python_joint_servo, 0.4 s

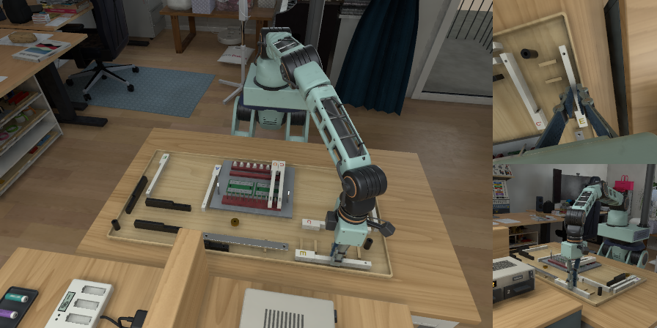R joints -13 73 21 40 -21 69 -63, 679 231 43, 0 0 -100, 100 0 0, 11. Torso joints 320. Base. Camera 1150 57 779, -73 -10 -68, -14 99 0
arm.servo_j([-0.223, 1.274, 0.361, 0.706, -0.373, 1.206, -1.100])
arm.gripper.move(0.011)
torso.move(0.320)
base.move(0.000, 0.000, 0.000)

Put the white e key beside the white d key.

arm.servo_j([-0.134, 0.960, 0.315, 1.179, -0.302, 1.048, -0.772])
arm.gripper.move(0.000)
